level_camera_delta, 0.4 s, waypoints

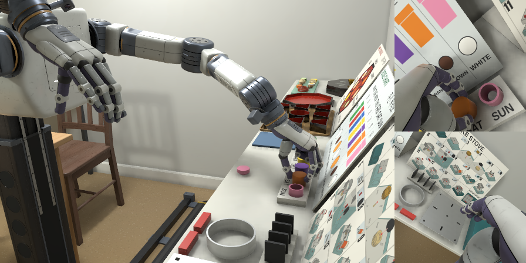R -185 156 578, 0 100 0, 92 0 -38, 96, tips 15 -12 123, 21 106 124, 4 106 125, -13 107 122, -28 104 102. L 230 414 824, 1 100 -2, -92 2 39, 26, tips 15 -27 124, 23 -67 125, 6 -69 124, -10 -43 56, -22 -42 51. Base. Camera 459, -2 33 94, 100 5 0

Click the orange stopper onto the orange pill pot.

R505502498500500500500 L500503501502500501485t504462484i498519494m500519493r500501500l500500500 B500500500
